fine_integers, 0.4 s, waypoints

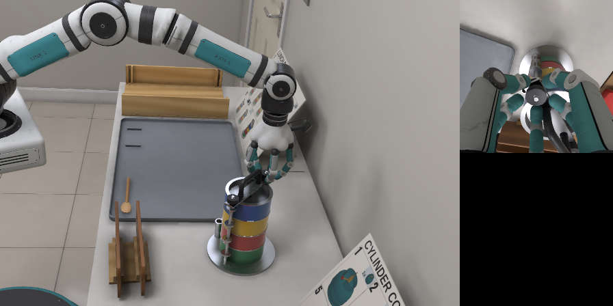R 647 -363 221, 0 0 -100, -85 -53 0, 35, tips 0 -26 147, 25 -8 147, 15 21 147, -15 21 146, -25 -8 147. Base. Camera -69 -1286 997, 46 71 -53, 87 -49 9
64699,-36266,22071,-27469,15236,-56,3515,0,-2557,14672,2454,-765,14695,1508,2058,14653,-1485,2090,14636,-2465,-807,14705,0,0,0

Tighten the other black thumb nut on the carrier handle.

64681,-36317,22025,-27455,15292,8,2953,0,-2157,14672,2004,-664,14695,1304,1750,14651,-1335,1791,14636,-2014,-654,14704,3,0,0
